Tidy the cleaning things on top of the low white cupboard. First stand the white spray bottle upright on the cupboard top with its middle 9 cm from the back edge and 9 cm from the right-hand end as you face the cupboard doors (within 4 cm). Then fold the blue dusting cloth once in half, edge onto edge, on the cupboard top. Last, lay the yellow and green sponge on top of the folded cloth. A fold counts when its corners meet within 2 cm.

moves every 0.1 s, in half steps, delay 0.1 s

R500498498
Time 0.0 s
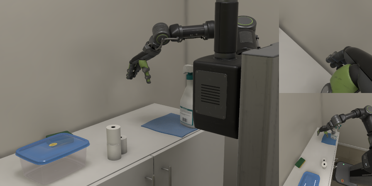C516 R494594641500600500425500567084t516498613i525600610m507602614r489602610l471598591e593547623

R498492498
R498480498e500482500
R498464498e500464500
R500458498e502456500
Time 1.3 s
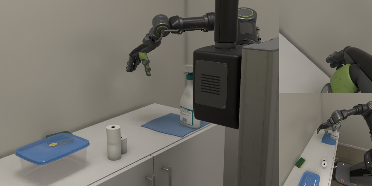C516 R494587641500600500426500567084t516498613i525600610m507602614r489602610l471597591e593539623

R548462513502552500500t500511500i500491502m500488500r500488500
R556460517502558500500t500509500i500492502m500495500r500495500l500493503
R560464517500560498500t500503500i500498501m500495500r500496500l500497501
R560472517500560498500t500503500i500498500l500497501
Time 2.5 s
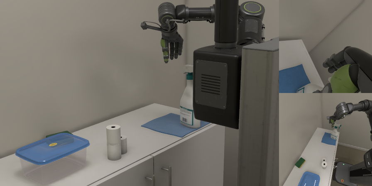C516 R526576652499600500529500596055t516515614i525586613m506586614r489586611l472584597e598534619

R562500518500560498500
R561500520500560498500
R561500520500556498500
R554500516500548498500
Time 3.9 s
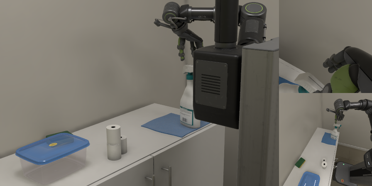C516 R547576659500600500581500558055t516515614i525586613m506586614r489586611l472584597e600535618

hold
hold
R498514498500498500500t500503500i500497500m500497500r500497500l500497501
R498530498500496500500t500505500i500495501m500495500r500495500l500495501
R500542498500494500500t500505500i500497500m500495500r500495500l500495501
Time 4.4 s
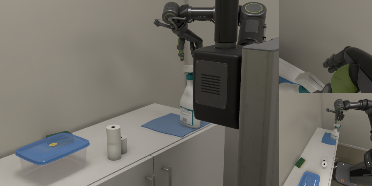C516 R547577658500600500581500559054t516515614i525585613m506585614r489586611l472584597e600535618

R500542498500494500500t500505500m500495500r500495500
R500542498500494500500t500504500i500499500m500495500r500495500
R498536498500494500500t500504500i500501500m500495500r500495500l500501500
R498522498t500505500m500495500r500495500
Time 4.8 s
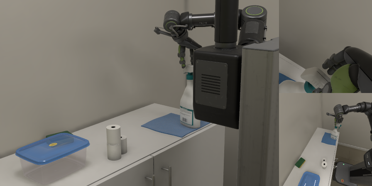C516 R547585658500600500579500562043t516521614i525582613m506579614r489579611l472579598e601538619

R498508498t500505500i500500501m500495500r500495500l500500501
Rt500505500m500495500r500495500l500498500
Rt500505500i500498500m500495500r500495500l500497501
Rt500505500i500495500m500495500r500495500l500494501
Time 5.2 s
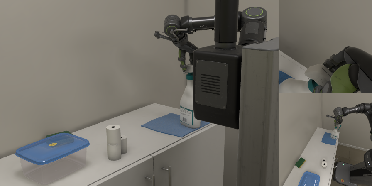C516 R547588658500600500578500563035t516526614i525582614m506573614r489573611l472578598e602539620

Rt500505500i500494500m500500499r500495500l500495501
Rt500505500i500494500m500502500r500495500
Rt500505500i500494500m500502500r500495500l500495500
Ri500494499r500494500l500496500
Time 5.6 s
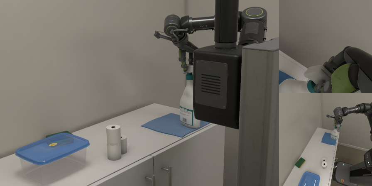C516 R547588658500600500578500563024t516531614i524573614m506571614r489567611l472572599e602539620

Rt500506498i500498500m500499500r500499500
Rt502519493i500493499m500495499
Rt504529486i499488498m500492498r500501499
Rt504530485i499484497m500493498r500498499
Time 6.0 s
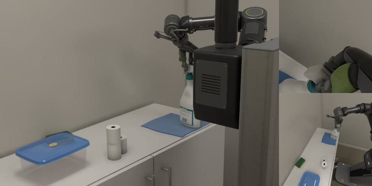C516 R547588658500600500578500563021t516534614i525571614m506571614r489567612l472568599e602539620

Ri499483497m500493498r500492498l500499500
R500492498t504528486r500493498
R498480498r500493498
R495464503500498500500
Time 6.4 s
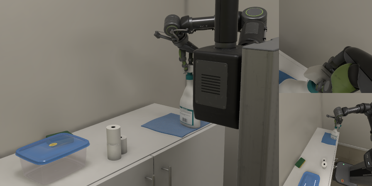C516 R547588658500600500578500563019t516535613i525570614m507569614r489567611l472568599e602539620

R490450512502496500500
R478454528502484500500
R464464548502468500500
R450482570500452500500t506530485i499486497r500495499
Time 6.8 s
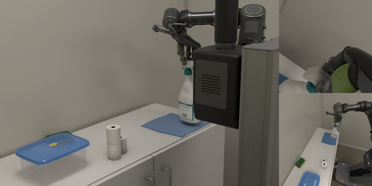C516 R545582661500600500575500566019t516534613i525569614m507569614r489567611l472567599e600537619

R441492585500444500500
R436496592502442500500
R436496592504442501500
R436494592504442501500r500493498
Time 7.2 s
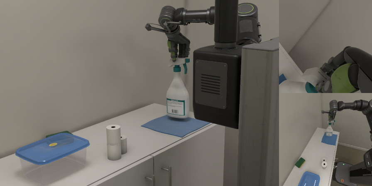C516 R533581679500600499546501589019t516534613i525568613m507569614r489567612l472567599e594535620

R436494592502442500500
R436494592502442502500
R436494592502442502500
R444494583504448503500
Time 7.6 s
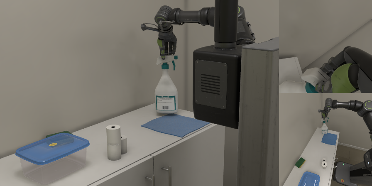C516 R521582697501600498509502600019t516534613i525568613m507568614r489567611l472567599e584537623

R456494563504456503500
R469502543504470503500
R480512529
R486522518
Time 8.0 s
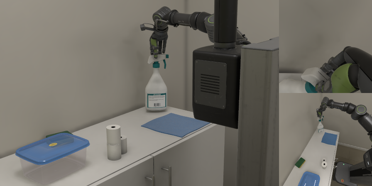C516 R512583709500600499483501599019t516534613i525568613m507568614r489567611l472567599e571544625

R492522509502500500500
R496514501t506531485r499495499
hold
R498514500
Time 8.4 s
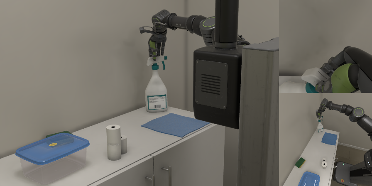C516 R511586711500600500483500599018t516534613i525568613m507568614r489567611l472567599e566547625

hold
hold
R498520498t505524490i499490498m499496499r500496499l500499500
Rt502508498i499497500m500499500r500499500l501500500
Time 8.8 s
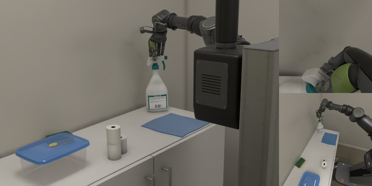C516 R511586711499600501483499599018t516534613i525568613m507568614r488567611l472567599e565548625

Rt500499500i500501500m500501500r500501500l500501500
R496514499t500499500i500502500r500502500l500502500
R496490501t500499500i501503500m500502500r500502500l499503500
R501458494t500500499i500504500m500503500r500503500l500503500
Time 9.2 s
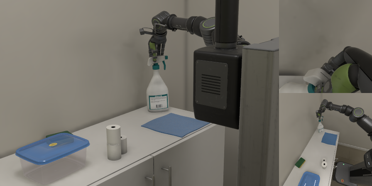C516 R511587712500600500483500599023t515530614i525569614m507569614r488568611l472568599e566548625

R512436478t501496499i500508500m500506500r500506500l500506499
R526434458t501489499i500513500m500512500r500510500l500512498
R544456439t501485500i500516500m500515501r500512500l500516497
R553480425t500483500i500518498m500518500r500515500l500515496
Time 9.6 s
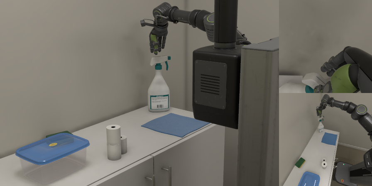C516 R514577707500600500483500599037t516524613i525575614m507578614r488576611l472578598e570543624

R559496414t500482500i500518497m500517500r500517500l500515494
R560500408t500487500l500509496
R561500404m500504500
R561500406r501504500l500501500
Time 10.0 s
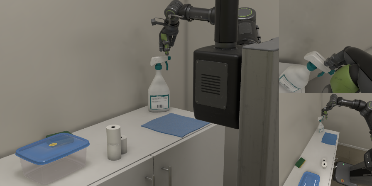C516 R525575692500600501483499599072t516505613i524591612m507597614r488594612l471594593e593539623

R552500418
R543500435e556556494
R526502460
hold
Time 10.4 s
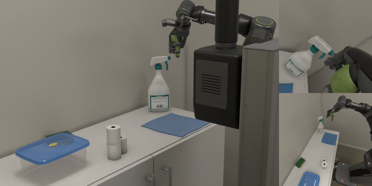C516 R534575677499600501483499598074t516503613i524592612m507596614r489597612l471594593e609548620

R503500496
hold
hold
hold
hold
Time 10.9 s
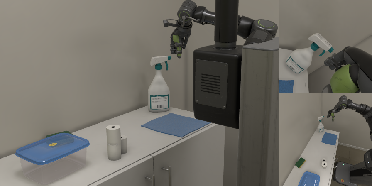C516 R535575676500600500483500599074t516503613i524592612m507596614r489597612l471594593e610550620

R500500498
hold
hold
R500498498
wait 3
R500500500502502498500
R503500505507504493500
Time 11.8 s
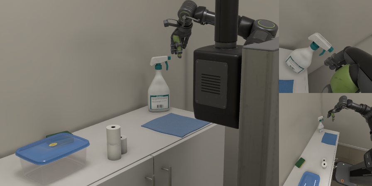C516 R536576677500600500483500599074t516503613i524592612m507596614r489597612l471594593e611550620

R508500512514508488500
R512498521521512486500
R516494525530516481500e492482499
R519486530539520479500e488474498
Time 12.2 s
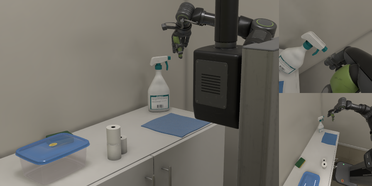C516 R538576680507599510489491599074t516503613i524592612m507596614r489597612l471594593e610549620

R520476534547522476500e484470497
R520464536555520476500e484472497
R518450534563518477500e483468495
R515434529574514477500e483466493
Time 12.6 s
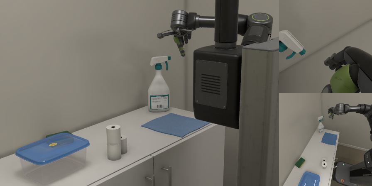C516 R542572687523591534498466594074t516503613i524592612m507596614r489597612l471594593e607544620

R506422520581508481500e481464490
R494420509585498482500e480464490
R478422496585488483500e480464488
R465454489576472484500e480470490
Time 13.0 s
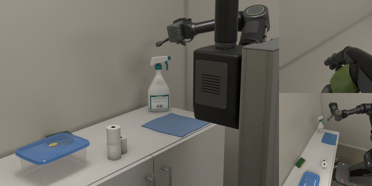C516 R543556693536554576494420560074t516503613i524592612m507596614r489597612l471594593e603537618

R455530491554454486500e486486497
R455610489525436484500e495500503
R465664479499428484500e497508507
R480684457481428484500e499508506
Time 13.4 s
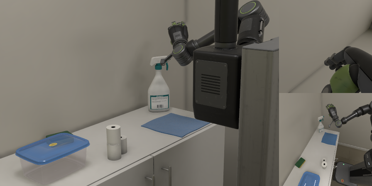C516 R536559692517525595475407528074t516503613i524592612m507596614r489597612l471594593e600534617

R498690436466430483500e499506504
R516690416454436485500
R535684403446444486500
R551670392439454486500
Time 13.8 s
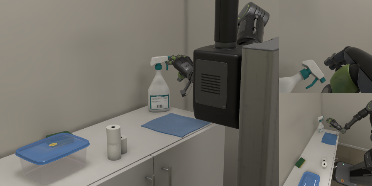C516 R534600679473546585451418529074t516503613i524592612m507596614r489597612l471594593e600535618

R564648388437464486500e500500498
R570628387437472486500e505498497
R570604391441480487500e502498498
R566584401447486488500e500498500
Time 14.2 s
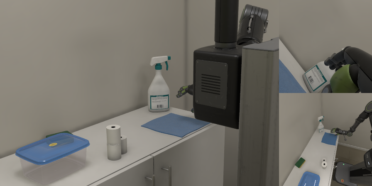C516 R544626660463573557437435543074t516503613i524592612m507596614r489597612l471594593e601536619

R556562419457492490500e500498500
R538538452471502494500e504500499
R519516487486510499500e506502499
R505502507496510501500e507502497
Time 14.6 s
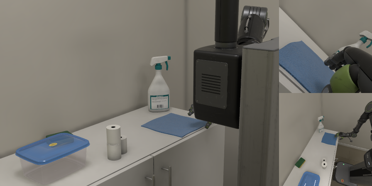C516 R556640643466589530431454557074t516503613i524592612m507596614r489597612l471594593e601536619

R501500506
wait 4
R498498500
hold
R496498499
hold
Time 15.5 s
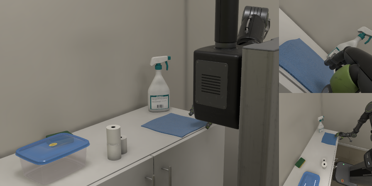C516 R557640644466589530434455559074t516503613i524592612m507596614r489597612l471594593e602536618

hold
hold
R496524491498500498500e493522515
R491550484497500495500e499544524
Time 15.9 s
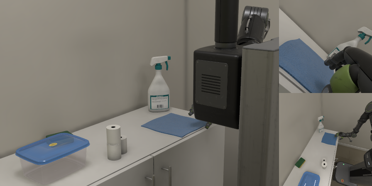C516 R556640644466589530434455559074t516503613i524592612m507596614r489597612l471594593e602536618

R488564486497500495500e509560526
R491556492e524558515
R494542497498500498500
R496532497
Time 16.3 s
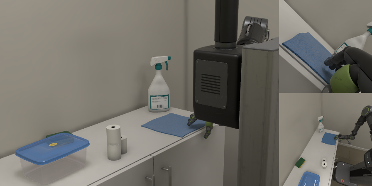C516 R555652642468590529433457560074t516503613i524592612m507596614r489597612l471594593e603546622

R501516496
R506508491500500500500
R518504481m500499500
R528502473i501503499
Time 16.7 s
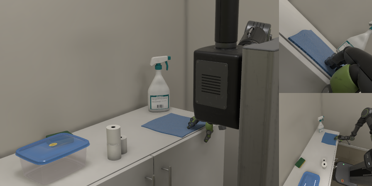C516 R555654642468590529433457560076t516503613i524593612m507598614r489597612l471594593e606550623

R537502466m500497500
R535502466i501503499
R527502475m499496501
R515500485
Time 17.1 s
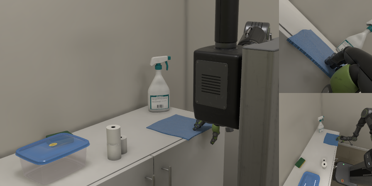C516 R561654636468590529433457560077t516503613i525594611m507598614r489597612l471594593e605550623

R507492493m499495501
R501486494500500500500i500503499
R492486490505500505500i500503499
R481490484510500512500i500502499m501500500
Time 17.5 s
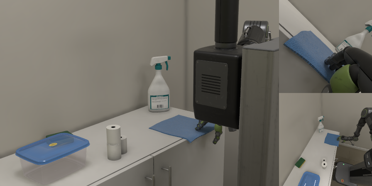C516 R563653635468590529433457560075t516503613i525594612m506595614r489597612l471594593e604549623

R475498479515500517500m501502500
R475504479515500517500
R485506485510500512500
Ri500503499
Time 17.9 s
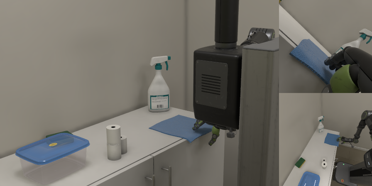C516 R559653632460584536437446556074t516503613i525593612m507595615r489597612l471594593e610556622

hold
hold
R502502500512500510500t500504500i500496501m500498500r500498500l500498501
R506506501522500523500t500510500i500491501m500493499r500493500l500494503
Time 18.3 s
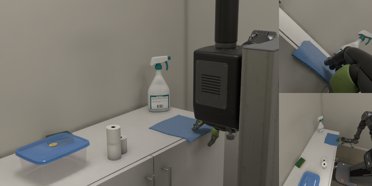C516 R558653631458583537438444555074t516503613i525592612m507596615r489597612l471594593e612558621

R505510505529500532500t500513500i500487502m500489500r500489500l500491504
R500508508529500532500t500512500m500488500r500490499l501490504
R494506511525500527500t500511500i500493501m500488500r500491499l501490503
R488502510520500522500t500510500i500491500m500488500r500490500l501490502
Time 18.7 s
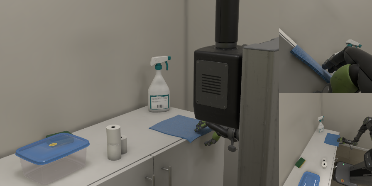C516 R558654632445567549450426545052t516515613i525580614m507586614r489586612l472585596e621572615

R484498511512500514500t500509500i500490500m500488500r500488500l500490502
R484494511505500507500t500509500i500494500m500495500r500489500l500492501
R490492508t500505500i500498500m500495500r500495500l500498500
R495492503i500499500r500496500l500498500
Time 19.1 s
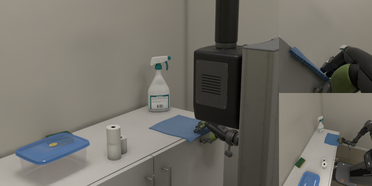C516 R556654635438556555459417537028t516527613i525570614m507572614r489572611l472573599e626580609

R500494498t500499500m500499500r500497500l500499500
R501494496t500506499i500496500m500498500r500493500l500493501
R501492496498500498500t500502500i501500500m500499500r500499500l500503500
R500490498495500495500t500504499i500499500m500498500r500501500l500501500
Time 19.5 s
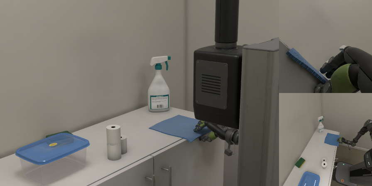C516 R556653635438556555458417537023t516530613i525568613m507570614r489567611l472570599e625579610

R500486500492500490500t500500501i500502500m500499500l500501500
R500486498488500488500m499500500
R498484498487500485500m500501500
R498486498488500486500
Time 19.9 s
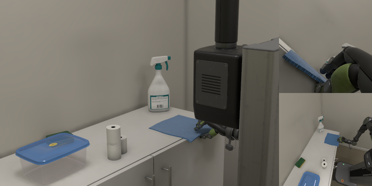C516 R556650635442563551453422542021t516531614i525566613m506569614r489569611l472571599e622572614

R498488498490500486500
R500492498494500491500
R500496500497500495500
R500498500
